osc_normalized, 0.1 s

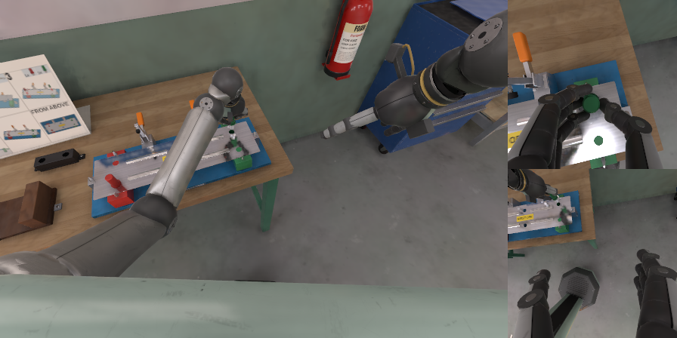R 453 -208 365, 37 23 -90, 34 -93 -10, 126, tips 0 -75 145, 23 74 147, 0 74 147, -23 74 147. L 704 97 147, 45 7 -89, 8 -100 -4, 19, tips 0 17 145, 23 -9 145, 0 -19 148, -23 -10 145. Base. Camera 125 0 704, 54 2 -84, 3 -100 0

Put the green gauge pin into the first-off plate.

[0.000, 0.000, 0.000, 0.000, 0.000, 0.000, -1.00, 0.000, 0.000, 0.000, 0.000, 0.000, 0.000, 0.000, 0.000, 0.000, 0.000, 0.000, 0.000, 0.000, 0.000, 0.000, 0.000, 0.000, 0.000, 0.94, 0.000, 0.000, 0.000, 0.000, 0.000, 0.000, 0.000, 0.000, 0.000, 0.000, 0.000, 0.000, 0.000, 0.000, 0.000]
